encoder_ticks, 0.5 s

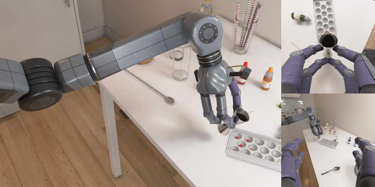R joints -3 45 24 103 115 -76 28, 624 -369 272, 47 85 -23, 88 -48 1, 151, tips 22 -87 176, 22 87 176, -22 87 176, -22 -87 176. L joints 41 18 -24 71 -132 90 -136, 732 69 101, 13 -37 -92, -90 -43 4, 22, tips 22 20 176, 22 -21 176, -22 -7 175, -22 7 175. Torso joints 625. Camera 219 -294 725, 40 63 -67, 83 -56 -2
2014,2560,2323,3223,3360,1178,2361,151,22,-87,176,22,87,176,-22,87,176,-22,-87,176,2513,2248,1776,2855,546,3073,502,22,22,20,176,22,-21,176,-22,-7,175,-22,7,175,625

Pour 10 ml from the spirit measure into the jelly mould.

2014,2560,2322,3222,3361,1177,2361,151,22,-87,176,22,87,176,-22,87,176,-22,-87,176,2583,2222,1713,2785,492,3134,528,7,22,9,172,22,-6,170,-22,7,169,-22,-5,169,625
